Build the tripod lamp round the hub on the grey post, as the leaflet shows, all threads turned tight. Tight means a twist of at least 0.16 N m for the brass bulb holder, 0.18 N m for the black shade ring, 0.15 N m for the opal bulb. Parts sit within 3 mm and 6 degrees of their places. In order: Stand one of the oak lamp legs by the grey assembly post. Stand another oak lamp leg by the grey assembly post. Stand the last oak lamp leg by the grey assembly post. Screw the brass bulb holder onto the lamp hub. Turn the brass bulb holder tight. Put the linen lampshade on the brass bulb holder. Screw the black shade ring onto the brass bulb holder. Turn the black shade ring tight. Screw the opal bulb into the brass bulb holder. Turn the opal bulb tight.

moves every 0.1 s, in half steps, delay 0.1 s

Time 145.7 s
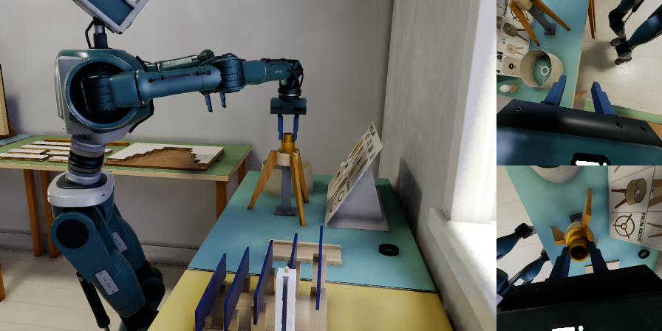C515 R533572601501600501596499473034e487517542 L469561686519584450408533521048e384530712

hold
R498502499499500502511
hold
hold
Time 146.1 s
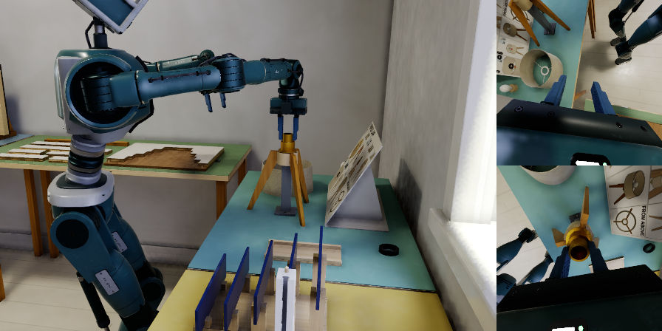C515 R533572601500600500596500472037e487517542 L469561686519584450408533521048e384530712

hold
R500498500500492500500
R500498500500454500500
R501500498500416500500
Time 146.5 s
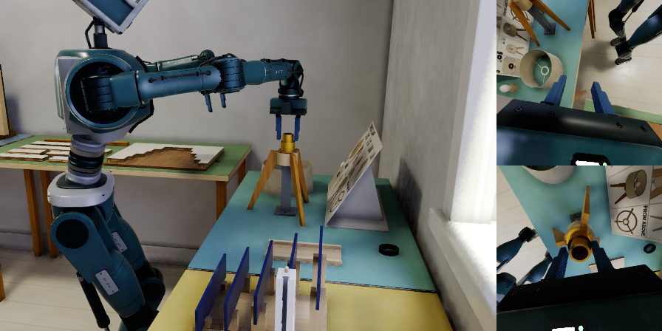C515 R533572601500600500598500479045e487518542 L469561686519584450408533521048e384530712

R501502498500398500500e500496500
R500500500500394500500
R499498502501394498500
R500500500500394500500
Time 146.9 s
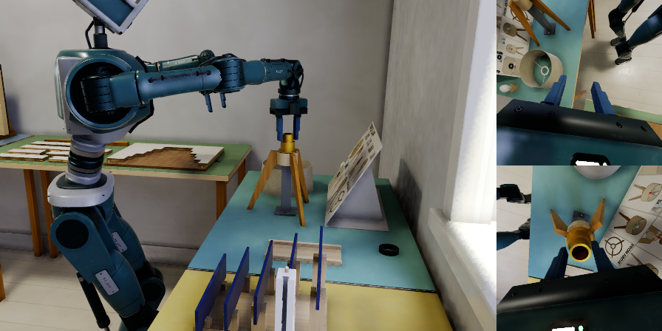C515 R533572601500600500585500553045e487518542 L469561686519584450408533521048e384530712

R503500499500394500500
R499500502500394500500e500502500
R500500500500394500500
R500498500500394500500
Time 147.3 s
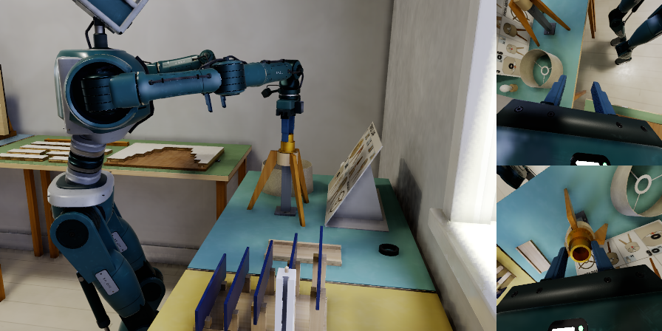C515 R533572601500600500530500595045e487519542 L469561686519584450408533521048e384530712

R500500500500394500500e500502500
R500502500500394500500
R500500500500394500500
R500500500500394500500e499496502
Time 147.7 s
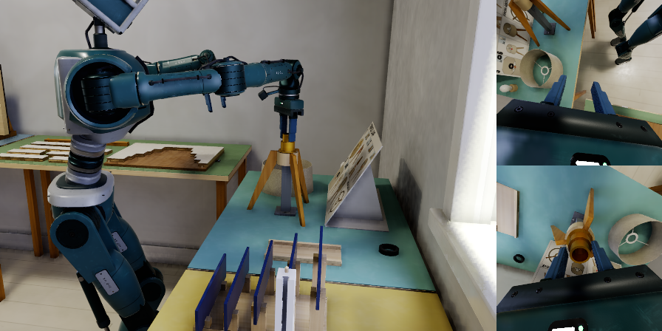C515 R533572601500600501443499582045e487520542 L469561686519584450408533521048e384530712

R500500500500394500500
R500500500498394499500
R500500500500394500500
R500500500500394500500
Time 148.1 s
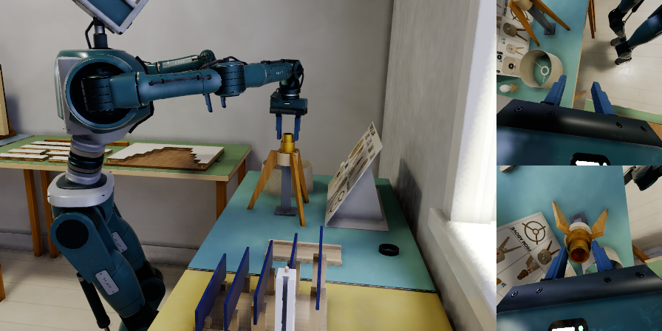C515 R533572601500600500401500516045e487520542 L469561686519584450408533521048e384530712

R500500500500394500500e499496502
R500500500500394500500
R500498500501394498500
R500500500500394500500
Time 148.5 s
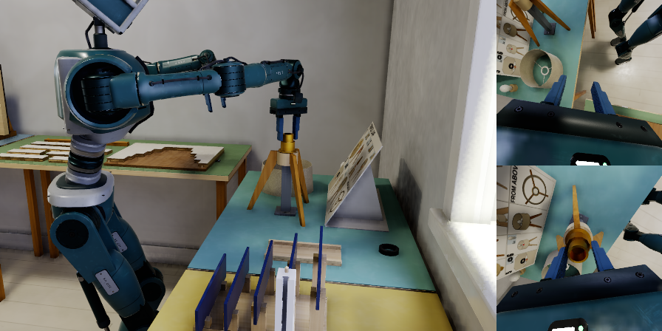C515 R533572601499600500415499448045e487520542 L469561686519584450408533521048e384530712

R500500500500394500500
R500500500500394500500e500496500
R500500500500396500500
R502500501501394498500
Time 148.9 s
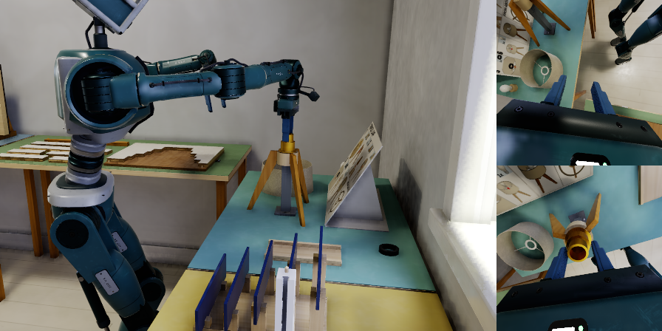C515 R533572601500600500479500402045e487521542 L469561686519584450408533521048e384530712

R500502500500394500500
R500500500500402500500
R500500500500438500500e499496497
hold
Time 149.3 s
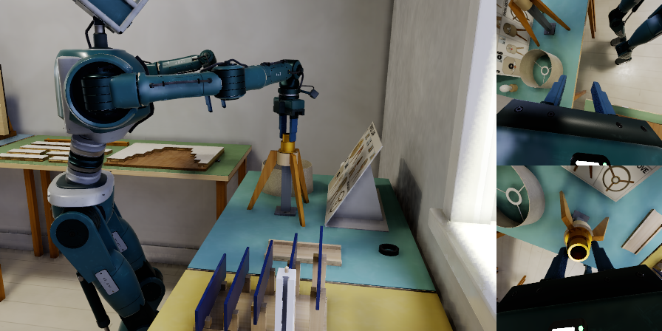C515 R533572601500600500558500419045e487521542 L469561686519584450408533521048e384530712

hold
hold
R499500502500500500480
hold
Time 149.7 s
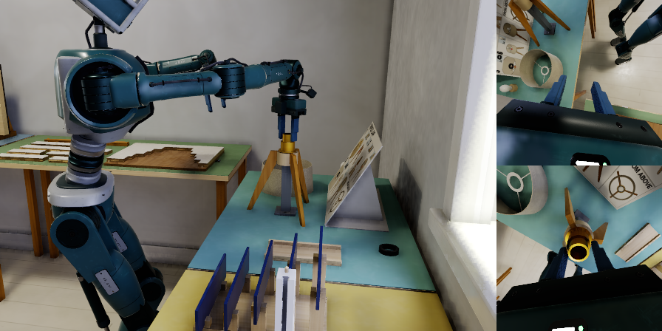C515 R533572601500600500561500421045e487521542 L469561686519584450408533521048e384530712

R500500500
hold
hold
hold
R500500500500524500500
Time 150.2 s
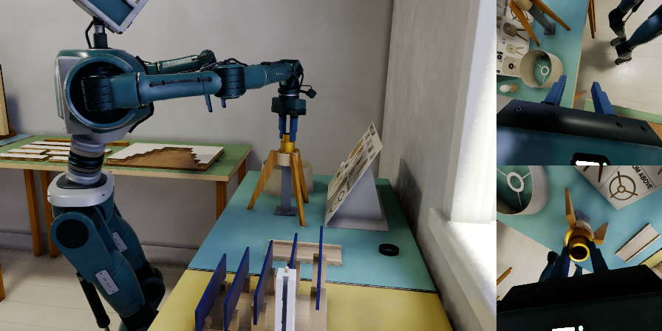C515 R533572601500600500562500421034e487521542 L469561686519584450408533521048e384530712

R500500500500568500500
R500500500500596500500
R500500500500604500500e499492502
R501500498500606500500
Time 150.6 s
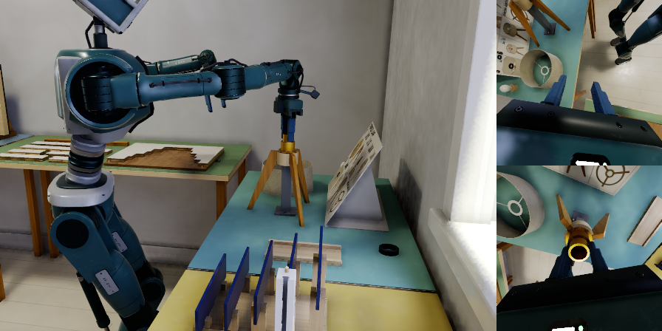C515 R533572601500600500523500403034e487521542 L469561686519584450408533521048e384530712

R501500498500606500500
R501500498498606499500
R501500498497606501500
R500500496499606502500e500494500
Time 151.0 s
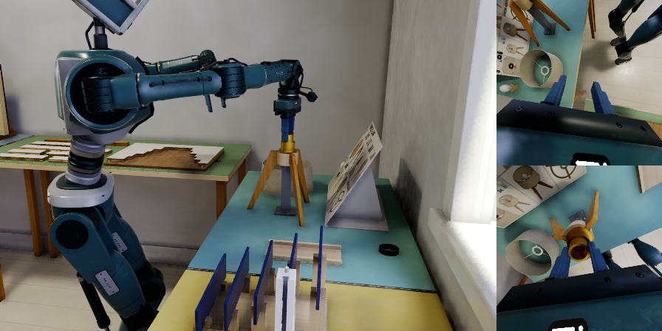C515 R533572601500600500446500416034e487521542 L469561686519584450408533520048e384530712

R500500496500608500500
R500500496497608501500
R500500496497606501500
R498500495497606501500
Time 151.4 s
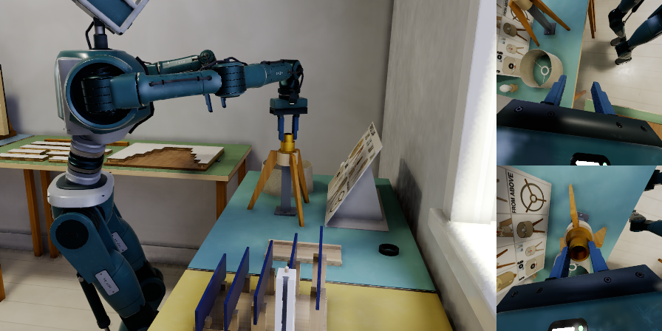C515 R533572601500600501402500482034e487520542 L469561686519584450408533521048e384530712

R497500497499606502500e500494500
R497500497499606502500
R497500497499606502500
R497502497499606502500e499494502
